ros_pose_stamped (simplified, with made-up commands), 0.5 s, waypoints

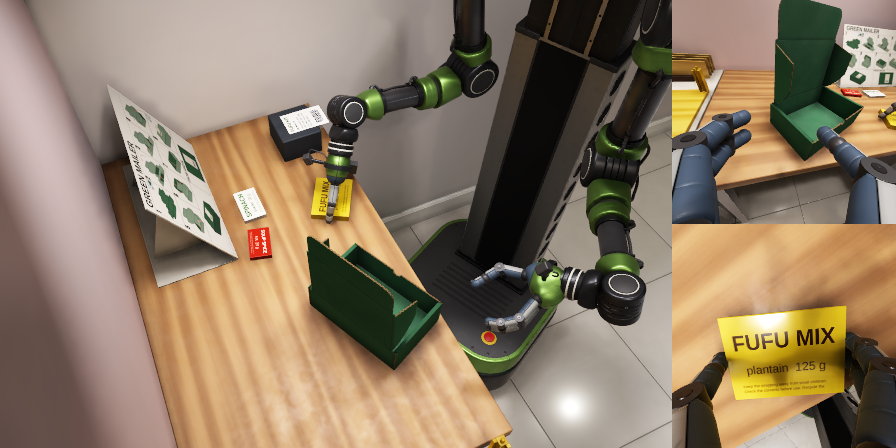R 387 -302 20, 8 -11 -99, -81 -58 0, 122, tips 0 -69 145, 12 70 146, -12 71 146. L 492 186 168, 73 -60 -32, -64 -77 1, 72, tips 0 45 145, 12 -44 147, -12 -44 147. Base. Camera 1113 364 1158, -46 -41 -79, -66 75 -1
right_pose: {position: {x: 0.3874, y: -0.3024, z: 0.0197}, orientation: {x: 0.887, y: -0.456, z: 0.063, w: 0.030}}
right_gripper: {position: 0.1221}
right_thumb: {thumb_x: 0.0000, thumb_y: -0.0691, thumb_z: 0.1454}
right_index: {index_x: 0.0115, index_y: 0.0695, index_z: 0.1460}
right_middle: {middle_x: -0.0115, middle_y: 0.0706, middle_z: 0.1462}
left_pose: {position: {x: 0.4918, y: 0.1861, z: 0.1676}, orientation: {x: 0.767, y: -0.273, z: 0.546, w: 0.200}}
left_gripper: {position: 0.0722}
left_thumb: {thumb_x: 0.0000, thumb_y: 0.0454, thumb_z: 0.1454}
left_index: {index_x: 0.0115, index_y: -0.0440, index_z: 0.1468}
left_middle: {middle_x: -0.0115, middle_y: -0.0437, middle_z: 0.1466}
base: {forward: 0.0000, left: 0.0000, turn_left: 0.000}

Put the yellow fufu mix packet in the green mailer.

right_pose: {position: {x: 0.3870, y: -0.3021, z: 0.0573}, orientation: {x: 0.887, y: -0.456, z: 0.062, w: 0.031}}
right_gripper: {position: 0.1050}
right_thumb: {thumb_x: 0.0000, thumb_y: -0.0593, thumb_z: 0.1478}
right_index: {index_x: 0.0115, index_y: 0.0600, index_z: 0.1490}
right_middle: {middle_x: -0.0115, middle_y: 0.0631, middle_z: 0.1492}
left_pose: {position: {x: 0.4919, y: 0.1860, z: 0.1675}, orientation: {x: 0.766, y: -0.273, z: 0.546, w: 0.200}}
left_gripper: {position: 0.0726}
left_thumb: {thumb_x: 0.0000, thumb_y: 0.0452, thumb_z: 0.1454}
left_index: {index_x: 0.0115, index_y: -0.0439, index_z: 0.1469}
